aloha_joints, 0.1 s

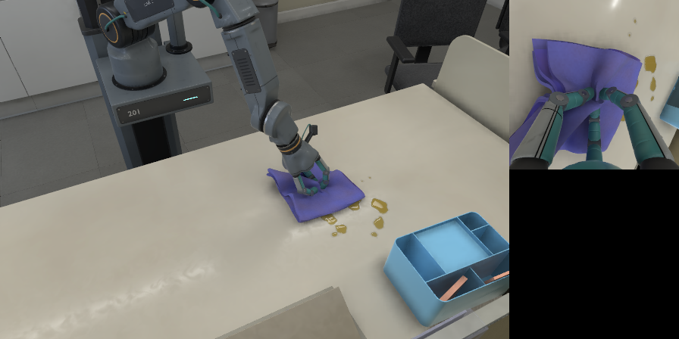R joints -25 56 99 83 21 -66, 588 327 20, 24 45 -86, 97 -4 25, 9, tips 0 -7 145, 7 10 147, -15 9 141. Torso joints 498. Camera 1159 -114 768, -65 29 -70, 42 91 0
[-0.431, 0.974, 1.720, 1.453, 0.358, -1.155, 0.06, 0.000, -0.007, 0.145, 0.007, 0.010, 0.147, -0.015, 0.009, 0.141, 0.498]

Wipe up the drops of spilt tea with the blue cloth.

[-0.503, 1.032, 1.576, 1.269, 0.349, -0.912, 0.21, 0.000, 0.023, 0.122, -0.030, -0.018, 0.107, 0.010, -0.006, 0.123, 0.498]
